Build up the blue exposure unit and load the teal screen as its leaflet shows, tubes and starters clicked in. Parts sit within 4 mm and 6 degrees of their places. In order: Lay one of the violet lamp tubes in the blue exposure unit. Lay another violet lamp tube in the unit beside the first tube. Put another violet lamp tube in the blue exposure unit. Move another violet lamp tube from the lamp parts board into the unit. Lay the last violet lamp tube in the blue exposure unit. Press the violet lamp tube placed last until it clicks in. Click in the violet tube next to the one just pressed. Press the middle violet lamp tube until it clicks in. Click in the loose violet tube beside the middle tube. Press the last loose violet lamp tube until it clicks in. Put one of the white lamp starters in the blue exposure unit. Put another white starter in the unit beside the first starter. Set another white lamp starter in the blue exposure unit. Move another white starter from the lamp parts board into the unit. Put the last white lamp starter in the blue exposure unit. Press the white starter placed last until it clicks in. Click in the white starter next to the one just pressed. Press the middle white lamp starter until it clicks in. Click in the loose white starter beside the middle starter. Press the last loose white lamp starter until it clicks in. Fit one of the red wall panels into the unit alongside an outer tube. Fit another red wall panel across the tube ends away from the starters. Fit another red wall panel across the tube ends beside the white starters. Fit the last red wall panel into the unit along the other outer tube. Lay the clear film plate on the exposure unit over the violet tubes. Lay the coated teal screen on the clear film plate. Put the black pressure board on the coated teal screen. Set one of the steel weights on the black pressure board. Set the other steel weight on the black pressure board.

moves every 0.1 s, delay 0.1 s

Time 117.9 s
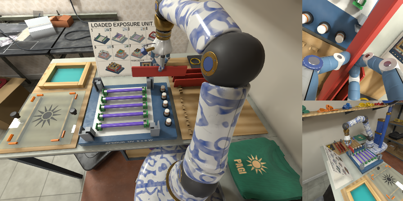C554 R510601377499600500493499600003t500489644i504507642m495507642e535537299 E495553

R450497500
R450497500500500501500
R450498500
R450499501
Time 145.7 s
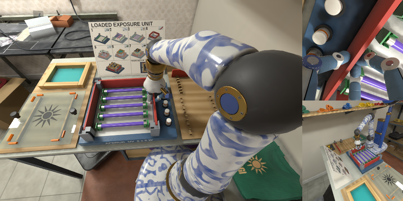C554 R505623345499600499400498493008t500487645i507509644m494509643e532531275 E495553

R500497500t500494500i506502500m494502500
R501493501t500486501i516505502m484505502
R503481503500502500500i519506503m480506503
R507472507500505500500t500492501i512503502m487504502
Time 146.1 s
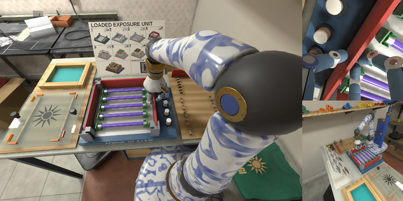C554 R505622345499600499400499493020t500480645i513511644m488511644e532531275 E495553

R515479515500510500500t500497501i505501501m495501501
R523491523499515500500m499500501
R526500527499518500500i500500501
R526503526500519499500t500499500
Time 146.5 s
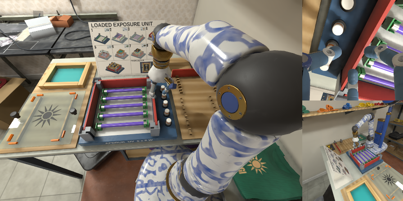C554 R511613351498600499400498508041t500472646i525515646m475515646e533531276 E495553

R527504526500519499500
R526504526500518499500
R527505526500518499500e513507522
R526504525500518499500
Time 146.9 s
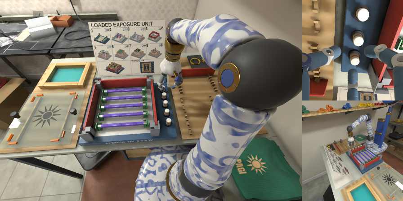C554 R523615362499600499407499536042t500471646i525515647m475515646e537533286 E495553

R527504526500518499500
R526504526500518499500
R526505526500519500500
R526504526501519500500
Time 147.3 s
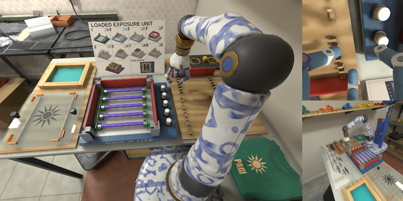C554 R535616373499600499420500560042t500471646i525514647m475515646e543537296 E495553

R526504526501518499500
R527504526500518499500
R527505526500518499500
R526505525500518499500
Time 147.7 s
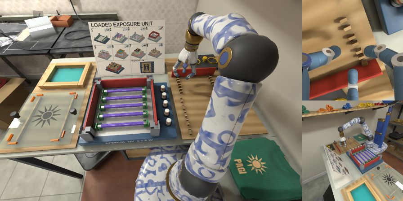C554 R547618385499600499440500580042t500471646i525514647m475515646e547542306 E495553

R525505525500518499500
R526505526501519499500
R527504526501519500500
R526504525500518500500
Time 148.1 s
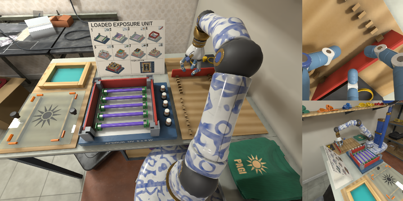C554 R558620396500600499465501594042t500471646i525514647m475515646e551550316 E495553

R524504523500516499500
R520504519500513499500
R511502511501507500500
R504501504501503500500
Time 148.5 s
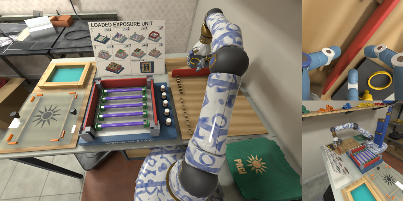C554 R569621405500600499489501599042t500471646i525514647m475515646e555561327 E495553

hold
hold
R501508500t500502500i497498500m502498500
R502516500500500499500t500508500i492496500m507496500
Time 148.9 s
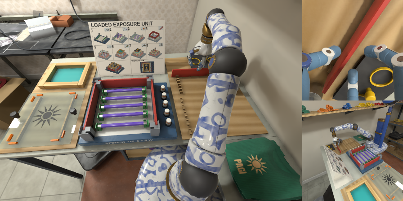C554 R570622407500600500492500600042t500471646i525514647m475515646e555562327 E495553

R502520500500501499500t500512500i489494500m510494500
R501518501t500512500i489494500m510494500
R501510500t500509500i495497500m508495500
R501503500t500511495i484491491m515491492
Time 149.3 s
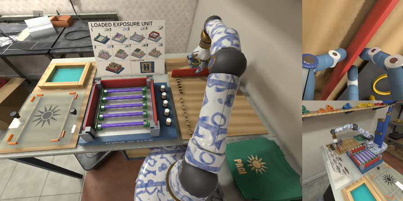C554 R571629407501600500492500600021t500482647i515509647m483510647e555562328 E495553

Rt500526483i467481473m532481474
Rt500538468i458475452m541476453
Rt500539466i465476457m536476456
Ri464475452m537476452
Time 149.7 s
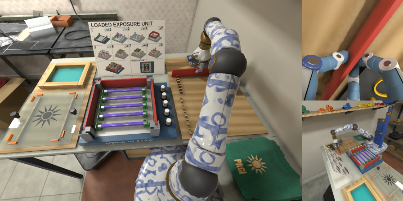C554 R571630407501600500492500600003t500487645i504506642m494506643e556563328 E495553

hold
R500497500
R500483500
R500468500
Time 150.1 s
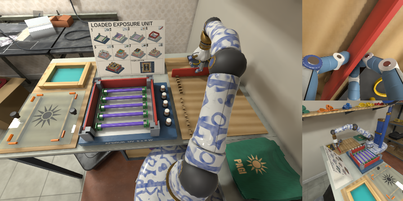C554 R571630407501600500492500600002t500488644i503506642m494506642e556562328 E495553

R500456500t500537468
R498452498
R487459487
R476470476
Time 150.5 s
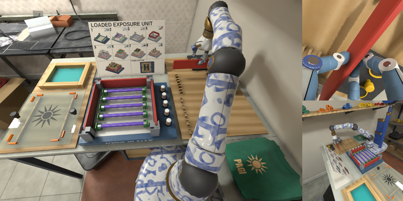C554 R570613406501600500493500600002t500488644i503506642m494506642e554562328 E495553

R469482468
R465492464
R463496462
R463496462499500501500
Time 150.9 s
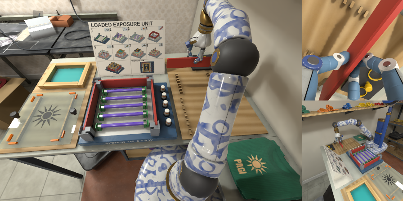C554 R558605394501600501493499600002t500488644i503506642m494506642e548547313 E495553

R464496463
R464496463
R464496463m538476452
R465496463
